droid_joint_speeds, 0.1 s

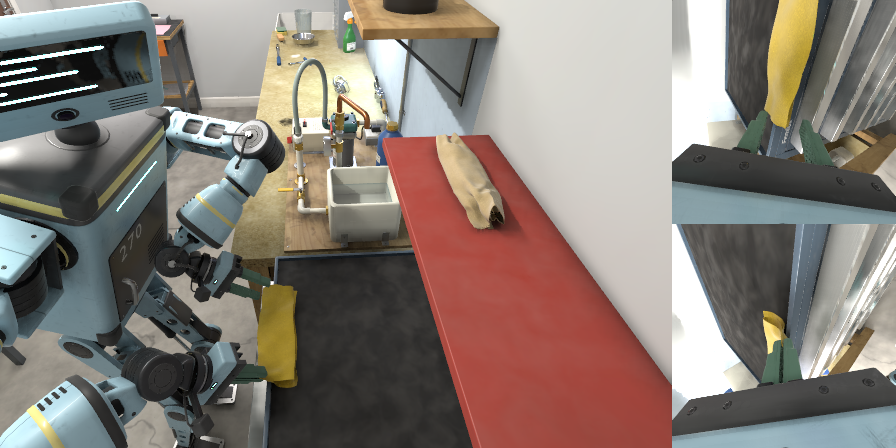R joints 84 82 -88 139 -136 40 -49, 412 -255 34, 61 40 -68, -57 -37 -73, 2. L joints 112 -13 -118 119 48 -107 55, 361 -39 19, 82 12 -56, -55 -8 -83, 46. Torso joints 484. Base. Camera 590 -599 746, -6 74 -67, 100 9 0

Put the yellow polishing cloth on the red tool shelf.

[0.00, 0.00, 0.00, 0.00, 0.00, 0.00, 0.00, 1.00, -0.01, -0.01, -0.03, -0.02, -0.02, 0.00, 0.00, 0.58, 0.000, 0.000, 0.000, 0.00]
